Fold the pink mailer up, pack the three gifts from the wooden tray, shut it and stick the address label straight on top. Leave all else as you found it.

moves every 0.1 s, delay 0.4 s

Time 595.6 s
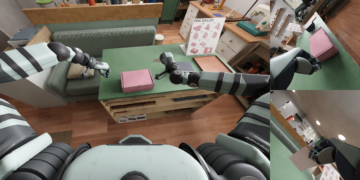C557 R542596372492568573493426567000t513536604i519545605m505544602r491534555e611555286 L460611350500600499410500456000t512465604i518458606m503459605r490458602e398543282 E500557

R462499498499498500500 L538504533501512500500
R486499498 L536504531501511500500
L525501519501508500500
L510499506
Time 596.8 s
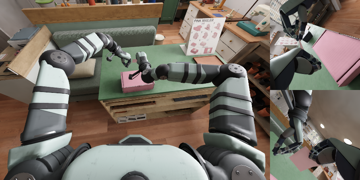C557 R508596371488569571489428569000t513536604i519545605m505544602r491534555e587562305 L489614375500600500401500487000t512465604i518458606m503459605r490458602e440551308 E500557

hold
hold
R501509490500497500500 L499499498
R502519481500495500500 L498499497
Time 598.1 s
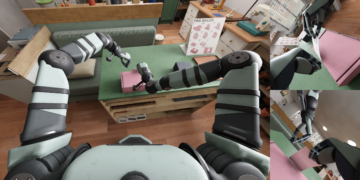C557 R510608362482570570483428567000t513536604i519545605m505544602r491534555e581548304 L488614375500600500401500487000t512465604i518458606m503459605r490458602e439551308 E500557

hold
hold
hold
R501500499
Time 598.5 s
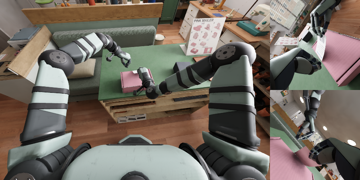C557 R510613357482570570483428567000t513536604i519545605m505544602r491534555e571543305 L488614375500600500401500487000t512465604i518458606m503459605r490458602e439551308 E500557

hold
L500500498
hold
L500500498
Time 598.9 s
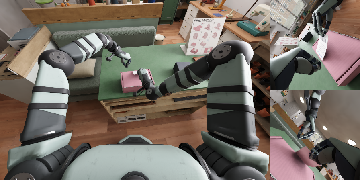C557 R510614356482570570483428568000t513536604i519545605m505544602r491534555e569542305 L488614375500600500401500487000t512465604i518458606m503459605r490458602e439551308 E500557

hold
hold
R501500496500499500500
R501500493
R501499491501498500500
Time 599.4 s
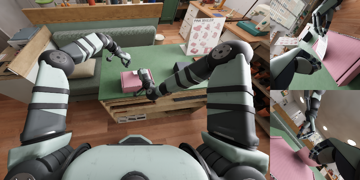C557 R510614356482570570483428568000t513536604i519545605m505544602r491534555e569542305 L488614375500600500401500487000t512465604i518458606m503459605r490458602e439551308 E500557

R502499491
hold
hold
hold
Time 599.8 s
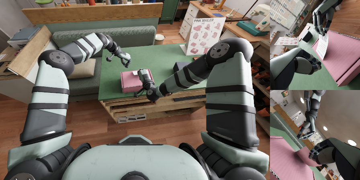C557 R511614354481570569482428567000t513536604i519545605m505544602r491534555e567540304 L488614375500600500401500487000t512465604i518458606m503459605r490458602e439551308 E500557

R501500499
hold
hold
R500500497
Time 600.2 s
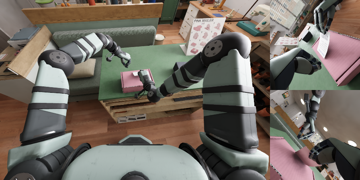C557 R511614353480569570481428567000t513536604i519545605m505544602r491534555e561536303 L488614375500600500401500487000t512465604i518458606m503459605r490458602e440551308 E500557

hold
hold
hold
R498506496494499499500 L513503496500496500500
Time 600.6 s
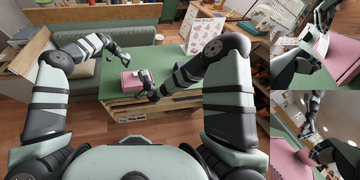C557 R511614353481569570481428567000t513536604i519545605m505544602r491534555e561537303 L488614375500600500401500487000t512465604i518458606m503459605r490458602e439551308 E500557

R497511494488499498500 L526507494500492500500
R502511495487500499500e587572499 L533509493500491500500
R505509497489500499500e558568492 L532508493500492500500
R503506497491500498500e531551491 L528508493500492500500
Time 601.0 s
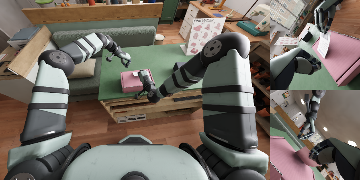C557 R511614352481570569481428567000t513536604i519545605m505544602r491534555e560536303 L488614375500600500401500487000t512465604i518458606m503459605r490458602e440551308 E500557

Re515528495 L525510493500492500500
R500499499 L521512493500493500500
R499499499500500500500 L514514494
L506515495
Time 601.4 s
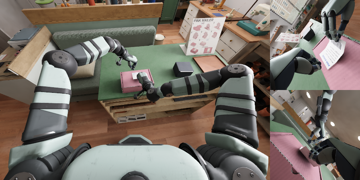C557 R510620350482581556479442578000t513536604i519545605m505544602r491534555e589561304 L500618373500600500403500475000t512465604i518458606m503459605r490458602e441552308 E500557

L501515496
L499512496
L499505497
Lt502487495i499509496m500503498
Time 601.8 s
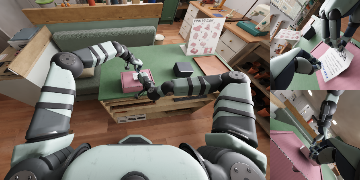C557 R511620350483583554479444580000t513536604i519545605m505544602r491534555e594568302 L509624371500600500406500467000t512465604i518458606m503459605r490458602e445554309 E500557

Lt504476488i498515493m501506496
Lt505470483i497518490m501508495
Li497517491
R500499500 Lt505474485
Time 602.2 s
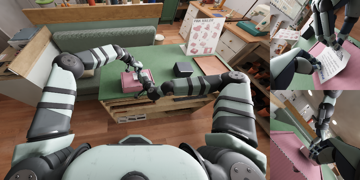C557 R511620350483583554479444580000t513536604i519545604m505544602r491534555e594568303 L509627370500600500406500467000t512465604i518458606m503459605r490458602e445556310 E500557

hold
R500499500
Lt505476485
hold
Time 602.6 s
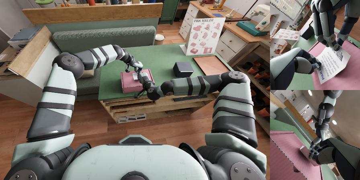C557 R511620350483583554479444580000t513536604i519545604m505544602r491534555e594568303 L509627370500600500405500467000t512460602i518461604m504460604r490458602e445556310 E500557

hold
Rt499500500i499498499m500499500 L499504499t505479488i498514493m500507497
Rt499500500i500499500m500499500 L499506499t503487493i499509496m499504498
R500500498t500499500i500501500m500501500 Lt501495497i500504499m499501500
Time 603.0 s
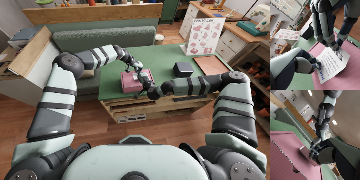C557 R511620351483583554479444580000t513536604i519545604m505544602r491534555e594568303 L509627370500600500405500467000t511459602i518461604m504460604r490458602e445556310 E500557

R500500497 Lt500504501i500497501m499498502
R500499497i500502500m500502500 Lt499505501
R500499496t500499500i500502500 Lt499503500i500497501m500498502
R501500491t500496500i500505500m500505500 L498506499
R502500485t499488500i500509500m500510501 Li501498501
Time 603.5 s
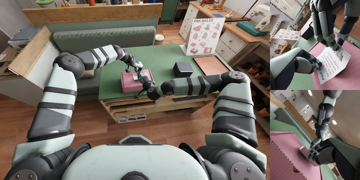C557 R511620351483583554479444580000t513534604i519545605m505544603r491534555e594568303 L510627371500600500405500467000t512459602i520463604m503461603r490458602e445557310 E500557

R502498481t499481500i501512501m500514502 Lt499502500i501497501m499497502
R502498479t499477499i501513501m500515502e506510496
R502498479t500475498i501513501m500514502e507513496 Lt498502500
R503499483t500481498i500510500m501511501e506512496 Li501497501m499497502
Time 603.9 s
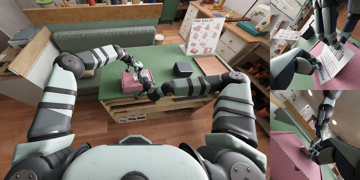C557 R512620349483583554479444580001t514534604i519548605m505547603r491534555e594569302 L510627370500600500405500467000t511461602i519461604m503461604r490458602e445557310 E500557

R501500490t500488498m501506500e503506498 Lt498503500i502496501
Rt500495500m500501500e501502499
Rt501500500
Rt501503501
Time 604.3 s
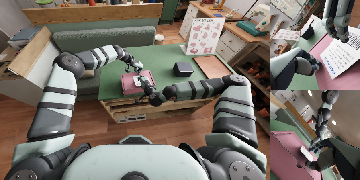C557 R513620342483583554479444580038t512512604i520562606m505563605r491534555e596572301 L510627371500600500405500467000t511462601i519461604m503461604r490458602e445557310 E500557

Rt501506500 Lm499496503
Rt500506501 Li502495502
R498499500t500506501 Lt497503500
Rt500505501
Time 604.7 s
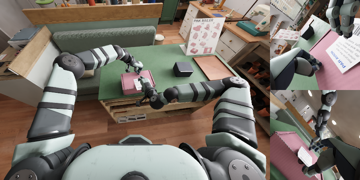C557 R513620339483583554479444580055t513501603i520568605m505568605r491534555e597574301 L510627371500600500405500467000t511462601i520462604m503461603r490458602e445557310 E500557

R498500500
Rt500502501
hold
hold
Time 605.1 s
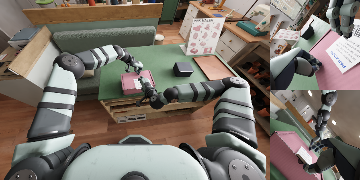C557 R513620339483583554479444580049t513507603i519568605m505568605r491534555e597574301 L510627371500600500405500467000t511463601i520461604m503461604r490458602e445557310 E500557

Rt501514500i498492500m498491500
Rt501517500i500494501m498492501
Rt501517500i500494501m498492501 Lm498496502
Rt502516499i500494501m500492500
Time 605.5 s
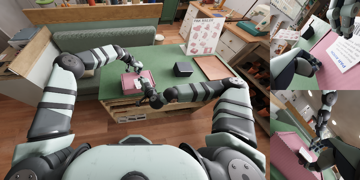C557 R513620339483583554479444580045t513510604i520568605m505568605r491534555e597574301 L510627371500600500405501467000t511463600i520461605m503461604r490458602e445557310 E500557

Ri500492500m500491499
Ri499491499m500490498 Lt498502500
Ri499490498m500490497
Ri499490498m501490497
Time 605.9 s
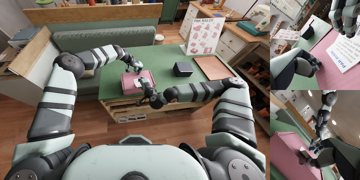C557 R513620339483583554479444580024t514525605i519563606m503560606r491534555e597574301 L510627371500600500405501467000t511463600i520461605m503461604r490458602e445557310 E500557

Ri499491499 Li501497501
Ri499492498m501495498
Rt499503498m500493497
Rt499505498i500494497m500491496
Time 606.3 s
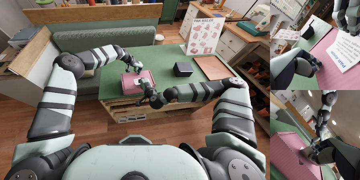C557 R513620339483583554479444580004t515535604i518553606m503549605r491534555e597574301 L510627371500600500405501467000t511464600i520460605m502461604r489458602e445557310 E500557

R499499500t498508497i500492497m500491496
R497497501502500501500t498511496i500491496m501491496
R499494504504500501500t498515495i499491496 Li500498501
R499490507506500501500t499518493m501494495
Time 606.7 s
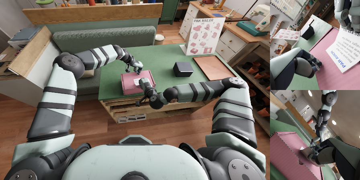C557 R513620339483583554479444580000t515533604i517544604m504544603r491534555e597574301 L510627371500600500405501467000t511464600i520460605m502461604r489458602e445557310 E500557

R500491506505500500500t499521491m501497496 Lt498501501
R501491505504501500500t497505498i501501500m501504500 Lm499496502
R501493505503501500500t499506498m500506502 Lt498501501i500499500
R501492505502500501500t500507498m501506503 Lm500497502
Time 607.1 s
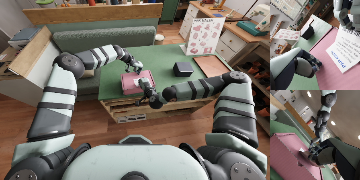C557 R512619340482581556479441578000t514532604i518541603m503540603r491534555e593565303 L509627371500600500405500467000t511464600i520460605m502461604r489458602e445557310 E500557

R499491504502500501500t502508497i501498499m502504502 Li500499500
R498491503503500500500t502508497i500496499m502500502
R499493503503500500500t503507497i499494498m501494499
R499495502 Lm499497502
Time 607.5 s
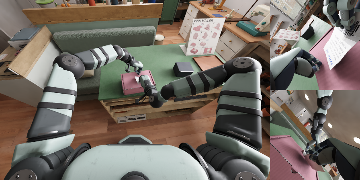C557 R512615343482577561480436574000t511535604i518543603m503543602r491534555e587553304 L510627371500600500405501467000t510464601i520460605m502460604r489458602e445557311 E500557

Li500500501
Rt502499500i499498499m499496497
Rm499495496
Rt503500500i498497498
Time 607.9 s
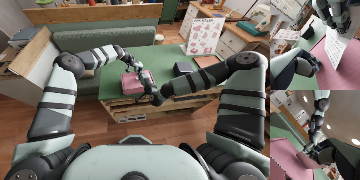C557 R512611344481574564480433572000t511538603i519543604m505546605r491534555e584548303 L510627371500600500405500467000t510464601i520460605m502460604r489458602e445557310 E500557

Rt504503500i499496498m499495496 Li500499500
Rt515504499i499495497m499503501
Rt516507498m499507504 Li499500500
Rt516510496i501495497m501509505
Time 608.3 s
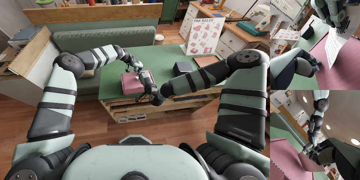C557 R512611345481574564480433572000t511535603i518542604m504543603r491534555e583547303 L510627371500600500405501467000t510465601i519461605m502460604r489458602e445557310 E500557

Rt512513494i501495498m501504502
Rt503510496i501497500m501499500
R499499500t493504498i501497500
hold
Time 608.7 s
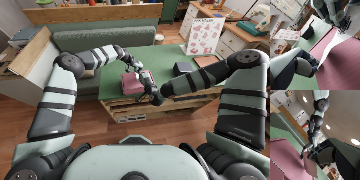C557 R512611345481574564480433572000t520533605i516541602m503543603r491534555e583547303 L510627371500600500405500467000t510465601i519461604m502460604r489458602e445557310 E500557

Rt489491504i500504502
Rt479486505i500508503
Rt475480505
Rt474478503i499507502 Lt499501500m499496503
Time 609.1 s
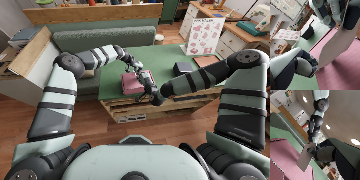C557 R512611345481574564480433572000t530544600i518538602m504546605r491534555e584547303 L510627371500600500405500467000t510465601i518461605m502460604r489458602e445557310 E500557

Rt479486499i498505500
Rt495498499i499499499
Rt508515498i500497499
Rt513525495i501496499
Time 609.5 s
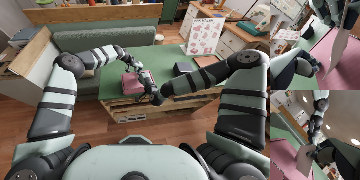C557 R512611345481574564480433572000t518532605i518543604m504546605r491534555e584547303 L510627371500600500405500467000t510465601i518461605m502460604r489458602e445557310 E500557

Rt514526493
Rt512524490i500498500 Lt499501500
Rt511521490i500496499
Rt511517492i500492497m501498498
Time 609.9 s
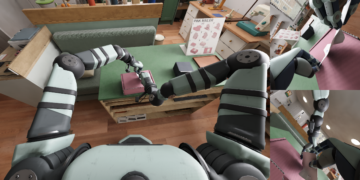C557 R512611345481574564480433572009t502524605i517545604m504546605r491534555e584547303 L510627371500600501405500467000t510465601i518461605m502460604r489458602e445557310 E500557

Rt510510495i499488495m501496497
Rt510504499m501495497
Rt509497501m500494497
R498500499501500499500t509492502
